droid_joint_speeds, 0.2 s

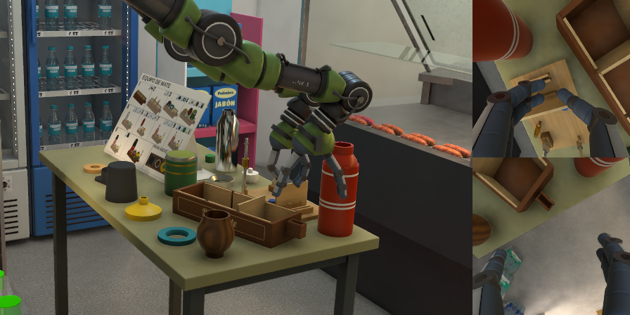R joints -15 51 26 10 -115 16, 630 -57 161, 0 0 -100, 100 0 0, 126, tips 0 -75 146, 12 74 147, -12 74 147. L joints -2 41 35 6 -110 0, 638 182 105, 11 -9 -99, -99 -1 -11, 17, tips 0 17 145, 12 -17 147, -12 -17 147. Torso joints 768. Base. Camera 250 -1534 666, 14 95 -28, 99 -13 5

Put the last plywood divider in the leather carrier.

[0.00, -0.01, 0.01, 0.00, -0.01, 0.00, 0.00, 0.000, 0.000, 0.000, 0.000, 0.000, 0.000, 0.000, 0.000, 0.000, 0.06, -0.01, 0.06, 0.34, 0.04, 0.69, 0.87, 0.000, 0.000, 0.000, 0.000, 0.000, 0.000, 0.000, 0.000, 0.000, 0.000, 0.000, 0.000, 0.00]
